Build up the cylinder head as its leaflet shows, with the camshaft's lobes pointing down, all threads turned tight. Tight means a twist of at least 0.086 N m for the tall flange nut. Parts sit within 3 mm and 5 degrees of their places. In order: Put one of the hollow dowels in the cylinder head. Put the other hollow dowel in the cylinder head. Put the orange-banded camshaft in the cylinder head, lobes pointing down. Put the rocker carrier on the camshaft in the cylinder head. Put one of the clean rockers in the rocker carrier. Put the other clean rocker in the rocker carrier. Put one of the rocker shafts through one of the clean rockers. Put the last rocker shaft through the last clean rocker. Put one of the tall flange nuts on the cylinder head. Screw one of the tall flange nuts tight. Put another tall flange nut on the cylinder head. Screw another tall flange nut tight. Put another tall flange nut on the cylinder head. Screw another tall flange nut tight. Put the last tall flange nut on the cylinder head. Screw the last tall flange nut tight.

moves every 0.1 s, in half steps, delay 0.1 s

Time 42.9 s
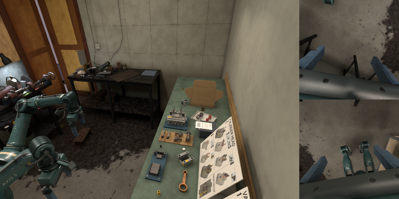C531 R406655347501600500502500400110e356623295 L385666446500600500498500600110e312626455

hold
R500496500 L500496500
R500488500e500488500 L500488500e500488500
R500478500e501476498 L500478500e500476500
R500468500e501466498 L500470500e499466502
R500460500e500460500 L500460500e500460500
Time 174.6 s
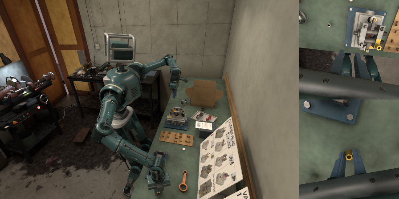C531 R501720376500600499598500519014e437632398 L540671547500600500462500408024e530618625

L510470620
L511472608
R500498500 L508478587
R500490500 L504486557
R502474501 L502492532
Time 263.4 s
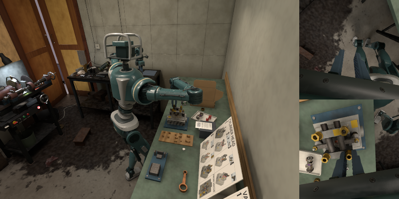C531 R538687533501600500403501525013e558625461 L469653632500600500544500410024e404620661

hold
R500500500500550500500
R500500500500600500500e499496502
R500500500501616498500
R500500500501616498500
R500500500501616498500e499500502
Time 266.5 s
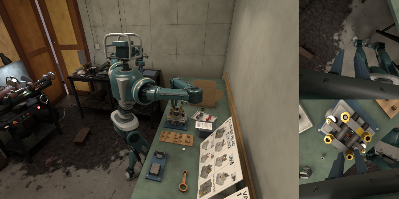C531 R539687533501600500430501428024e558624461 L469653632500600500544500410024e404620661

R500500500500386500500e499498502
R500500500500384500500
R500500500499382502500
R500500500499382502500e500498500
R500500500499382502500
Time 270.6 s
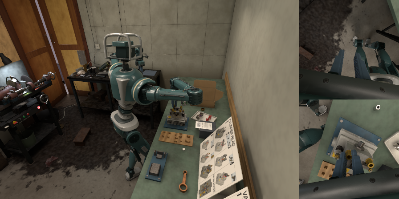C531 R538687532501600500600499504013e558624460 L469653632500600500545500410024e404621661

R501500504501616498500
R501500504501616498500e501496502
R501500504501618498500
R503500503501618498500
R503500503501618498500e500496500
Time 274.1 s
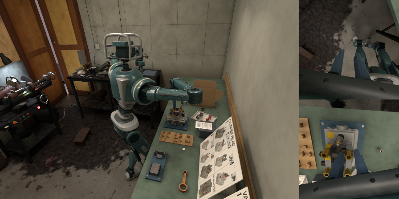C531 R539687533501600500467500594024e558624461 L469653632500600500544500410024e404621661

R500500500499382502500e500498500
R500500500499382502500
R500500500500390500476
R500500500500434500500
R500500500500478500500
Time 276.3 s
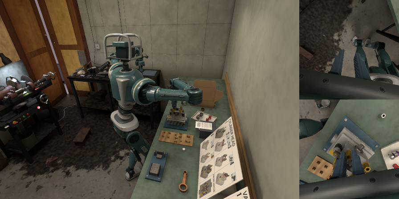C531 R539687532501600500593499537013e558625460 L469653632500600500544500410024e404621661

R501500504501618498500
R501500504501616498500
R501500502500616500500
R501500502501618498500e500496500
R501500502501618498500
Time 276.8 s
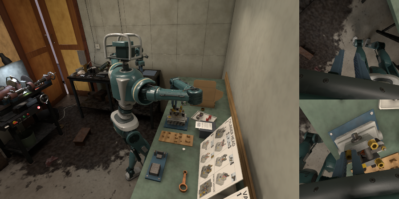C531 R538687532501600500574500432013e558624460 L469653632500600500544500410024e404621661

R503500503501618498500
R503500503501618498500
R503500503499618498500e503494505
R503500503499618498500
R504500501499616498500
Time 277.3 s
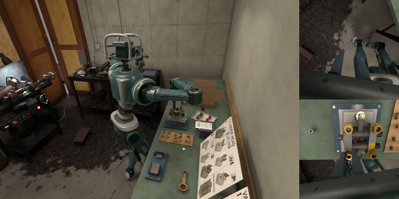C531 R538687533501600500471500404013e558624461 L469653632500600500544500410024e404620661

R502500501501608498511
R502500501501568498500e499496502
R502502501498524499500
hold
R500500500500490500500
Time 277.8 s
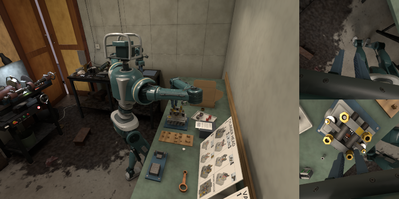C531 R539687533501600500419501441024e558624461 L469653632500600500544500410024e404620661

R500498500500448500500
R500500500500406500500
R500500500500388500500e499498502
R500500500500382500500
R498500499499382502500
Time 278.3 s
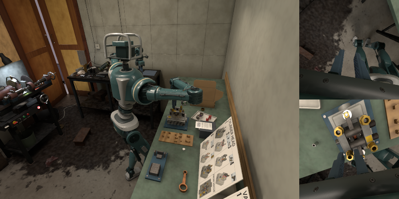C531 R539687533502600500477500403024e558624461 L469653632500600500544500410024e404620661

R498500499499382502500
R500500500500382500500e500496500
R502500499500382500500
R500500500499382502500
R500500500499384502500e500498500
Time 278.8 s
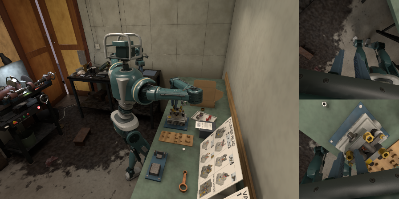C531 R538687533501600500585499447024e558625461 L469653632500600500544500410024e404620661

R500500500500384500500
R500500500500382500500
R500500500500382500500
R500500500500382500500e500496500
R500500500500382500500
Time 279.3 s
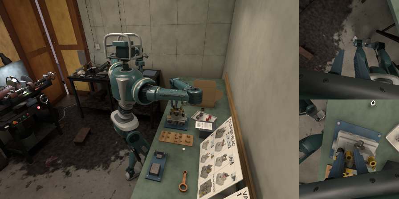C531 R539687533501600500590499543024e558624461 L469653632500600500545500410024e404620661

R500500500499382502500
R500500500499382502500
R500500500500384500500e500496500
R500500500500384500500
R500500500500382500500
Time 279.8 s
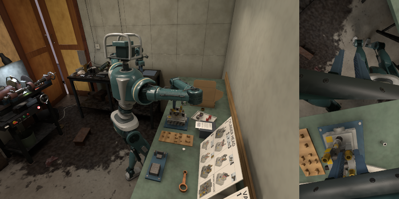C531 R538687533501600500488500599024e558624461 L469653632500600500544500410024e404621661

R500500500500382500500e500498500
R500500500500384500500
R500500500499384502500
R500500500499390502476
R500500500500432500500
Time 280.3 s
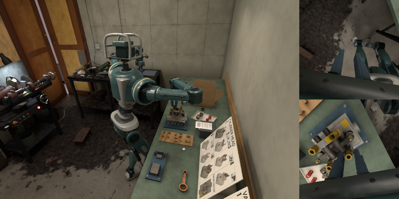C531 R538687533501600500410501544023e558625461 L469653632500600500544500410024e404620661

R500500500
hold
R500500500500500500500
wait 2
R500500500500546500500e499492502
R500500500500590500500
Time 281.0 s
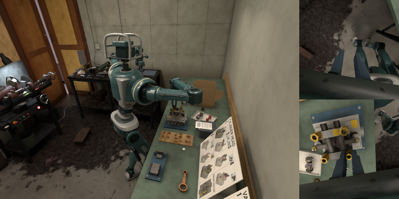C531 R539687533501600500404501530013e558625461 L469653632500600500544500410024e404620661

R500500500500604500500
R500500500501606498500
R500500500501606498500e499498502
R500500500501606498500
R499500502501606498500
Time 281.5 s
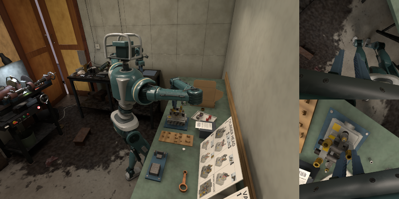C531 R539687533501600500474500596013e558625460 L469653632500600500544500410024e404620661

R499500502501606498500e500496500
R499500502500606500500
R499500502500606500500
R499500502501606498500
R499500504499606498500e504494507
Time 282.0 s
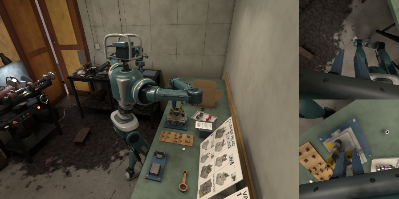C531 R539687532501600500568499573013e558625460 L469653632500600500544500410024e404621661

R499500504500606500500
R499500504500606500500
R501500504500606500500
R501500504501606498500e501496504
R501500504501606498500
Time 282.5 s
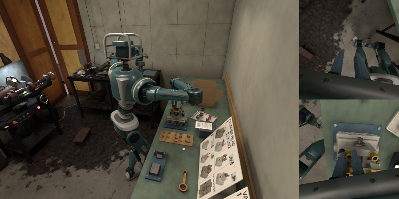C531 R538687532501600500596499471013e558625461 L469653632500600500544500410024e404620661

R501500504501606498500
R501500504501606498500e501498502
R503500503501604498500
R503500503501594498500
R503500503501582498500
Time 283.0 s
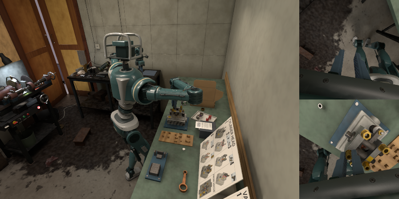C531 R538687533500600500529500404013e558625460 L469653632500600500544500410024e404620661

R503500503501566498500e499494502
R503500503499552498500
R503500503499532498500
hold
R504500501501504498500
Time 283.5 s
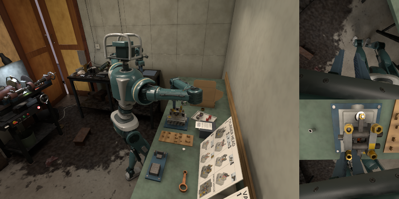C531 R538687533500600500491500400013e558624461 L469653632500600500545500410024e404621661

hold
hold
R504500501501548498500
R503500503501588498500
R502500501501564498500
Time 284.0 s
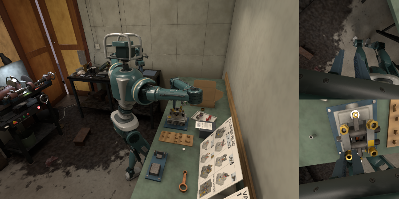C531 R538687533501600500460501408015e558625461 L469653632500600500544500410024e404621661

R501500502500524500500
hold
hold
R499500502500502500510
R499500502500502500509
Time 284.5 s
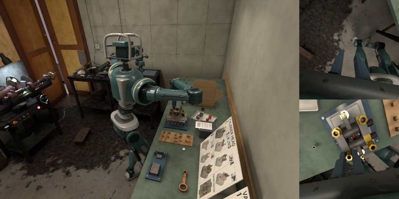C531 R539687533501600500451501413020e558625460 L469653632500600500544500410024e404621661

hold
hold
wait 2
R500480500
R502446501
R502420501e493462496
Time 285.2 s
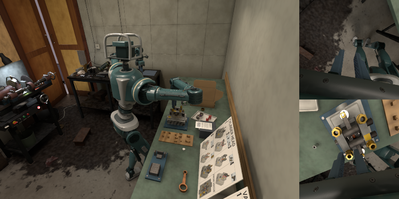C531 R539682533501600500450501413024e558623460 L469653632500600500544500410024e404621661

R500406500
R499416502
R499444502498500501500
R500472500
R500490500
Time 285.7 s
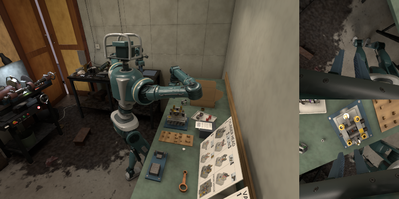C531 R538664533500600500450500413024e556615460 L469653632500600500544500410024e404621661

hold
hold
hold
hold
hold
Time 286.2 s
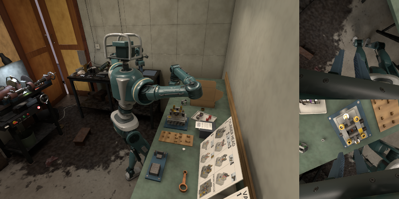C531 R538663533500600499450500413024e556615461 L469653632500600500544500410024e404621661

hold
hold
hold
hold
hold
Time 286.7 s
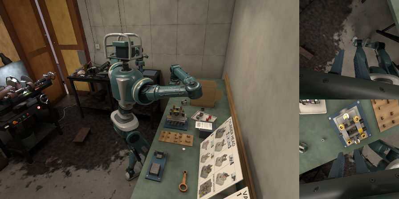C531 R538663533500600499450500413024e556615461 L469653632500600500544500410024e404621661

done
